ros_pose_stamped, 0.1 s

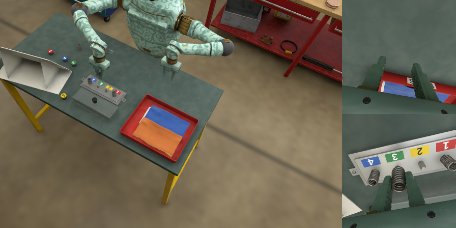R 586 -80 959, 16 0 -99, 2 100 0, 23. L 398 281 978, 15 -1 -99, 0 100 -1, 44. Base. Camera 1377 665 2271, -49 -16 -85, -45 89 9
right_pose: {position: {x: 0.5857, y: -0.0801, z: 0.9592}, orientation: {x: 0.008, y: 0.997, z: 0.000, w: 0.081}}
right_gripper: {position: 0.0228}
left_pose: {position: {x: 0.3976, y: 0.2815, z: 0.9778}, orientation: {x: 0.000, y: 0.997, z: -0.005, w: 0.076}}
left_gripper: {position: 0.0442}
base: {forward: 0.0000, left: 0.0000, turn_left: 0.000}

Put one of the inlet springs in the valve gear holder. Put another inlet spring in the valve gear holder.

right_pose: {position: {x: 0.5989, y: -0.0539, z: 0.9556}, orientation: {x: 0.007, y: 0.996, z: 0.001, w: 0.084}}
right_gripper: {position: 0.0189}
left_pose: {position: {x: 0.3974, y: 0.2813, z: 0.9779}, orientation: {x: 0.000, y: 0.997, z: -0.005, w: 0.076}}
base: {forward: 0.0001, left: -0.0001, turn_left: 0.000}
